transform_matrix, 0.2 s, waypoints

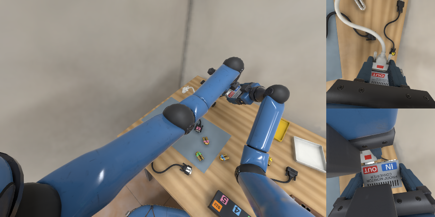R 708 -291 179, 71 27 -65, 66 -58 47, 89. L 716 -235 188, 43 -22 -87, 67 -58 47, 39. Base. Camera 108 11 688, 65 10 -75, 15 -99 0
right matrix: 0.249 0.662 0.707 0.708 0.767 -0.580 0.274 -0.291 0.591 0.474 -0.652 0.179; gripper: 0.089
left matrix: 0.609 0.665 0.432 0.716 0.787 -0.576 -0.221 -0.235 0.102 0.474 -0.875 0.188; gripper: 0.039
base: 0.000 0.000 0.000

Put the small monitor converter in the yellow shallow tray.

right matrix: 0.242 0.661 0.710 0.709 0.763 -0.582 0.282 -0.288 0.600 0.473 -0.645 0.181; gripper: 0.080
left matrix: 0.610 0.669 0.424 0.712 0.787 -0.573 -0.228 -0.241 0.090 0.473 -0.876 0.185; gripper: 0.000
